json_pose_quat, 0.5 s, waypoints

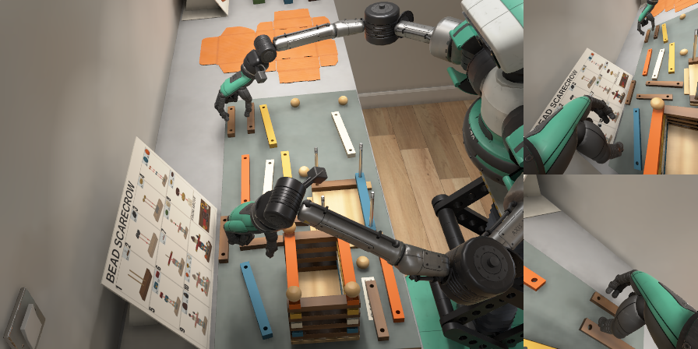R 688 -362 918, 0 1 -100, 100 3 0, 44, tips 14 17 124, 24 76 126, 6 76 125, -9 40 66, -21 39 59. L 621 271 1064, -1 -1 -100, -70 72 0, 44, tips 15 -17 124, 23 -76 125, 6 -76 125, -10 -40 66, -21 -39 59. Base. Camera 553 983 1886, 5 -74 -67, -100 2 -10
{"right": {"position": [0.688, -0.362, 0.918], "rotation": [0.006, -0.698, -0.716, -0.004], "gripper": 0.044, "thumb": [0.014, 0.017, 0.124], "index": [0.024, 0.076, 0.126], "middle": [0.006, 0.076, 0.125], "ring": [-0.009, 0.040, 0.066], "little": [-0.021, 0.039, 0.059]}, "left": {"position": [0.621, 0.271, 1.064], "rotation": [0.007, 0.377, -0.926, 0.002], "gripper": 0.044, "thumb": [0.015, -0.017, 0.124], "index": [0.023, -0.076, 0.125], "middle": [0.006, -0.076, 0.125], "ring": [-0.010, -0.040, 0.066], "little": [-0.021, -0.039, 0.059]}, "base": [0.000, 0.000, 0.000]}

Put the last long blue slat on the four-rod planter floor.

{"right": {"position": [0.713, -0.389, 0.903], "rotation": [0.001, -0.697, -0.718, -0.005], "thumb": [0.015, 0.017, 0.124], "middle": [0.006, 0.076, 0.126], "ring": [-0.010, 0.040, 0.065], "little": [-0.020, 0.039, 0.059]}, "left": {"index": [0.023, -0.075, 0.125]}}
